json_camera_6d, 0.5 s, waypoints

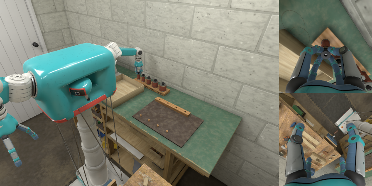R -404 175 534, -4 86 51, 68 -35 65, 126, tips 0 -73 123, 72 0 123, 0 72 123, -72 0 123. L -8 -201 1675, 1 82 57, 67 -43 60, 20, tips 0 17 123, 16 0 123, 0 -16 123, -18 0 123. Base. Camera 901, -1 -82 -58
{"right": {"position": [-0.404, 0.175, 0.534], "rotation": [-0.734, -0.375, 0.566, 0.678, -0.350, 0.647], "gripper": 0.126, "thumb": [0.000, -0.073, 0.123], "index": [0.072, 0.000, 0.123], "middle": [0.000, 0.072, 0.123], "ring": [-0.072, 0.000, 0.123]}, "left": {"position": [-0.008, -0.201, 1.675], "rotation": [-0.739, -0.379, 0.557, 0.673, -0.429, 0.602], "gripper": 0.020, "thumb": [0.000, 0.017, 0.123], "index": [0.016, 0.000, 0.123], "middle": [0.000, -0.016, 0.123], "ring": [-0.018, 0.000, 0.123]}, "base": [0.000, 0.000, 0.000]}

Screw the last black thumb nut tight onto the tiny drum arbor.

{"right": {"position": [-0.404, 0.175, 0.534], "rotation": [-0.734, -0.375, 0.566, 0.678, -0.351, 0.646], "gripper": 0.126, "thumb": [0.000, -0.073, 0.123], "index": [0.072, 0.000, 0.123], "middle": [0.000, 0.072, 0.123], "ring": [-0.072, 0.000, 0.123]}, "left": {"position": [-0.008, -0.200, 1.675], "rotation": [-0.824, -0.317, 0.470, 0.567, -0.476, 0.672], "gripper": 0.029, "thumb": [0.000, 0.021, 0.123], "index": [0.020, 0.000, 0.123], "middle": [0.000, -0.020, 0.124], "ring": [-0.021, 0.000, 0.123]}, "base": [0.000, 0.000, 0.000]}
